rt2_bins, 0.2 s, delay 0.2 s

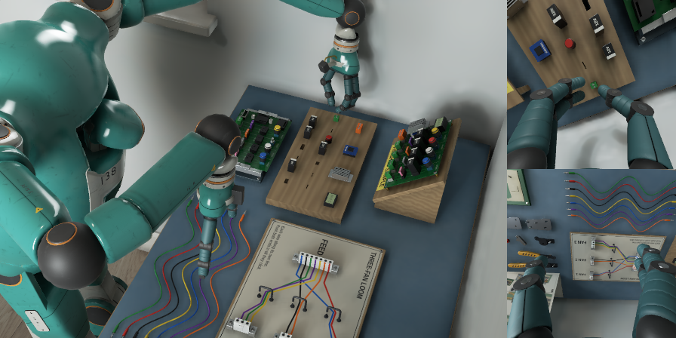R 400 -179 262, 0 0 -100, 0 100 0, 126, tips 0 -75 146, 12 74 147, -12 74 147. L 522 504 75, 2 -20 -98, -81 58 -13, 18, tips 0 18 145, 12 -17 147, -12 -17 147. Base. Camera 654 -1151 1357, -14 72 -68, 97 24 5

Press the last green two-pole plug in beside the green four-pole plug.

0 128 128 129 128 128 128 0 128 128 128 128 128 128 128 128 128 128 128 123 128 128 128 218 128 128 128 128 128 128 128 128 128 128 128 128
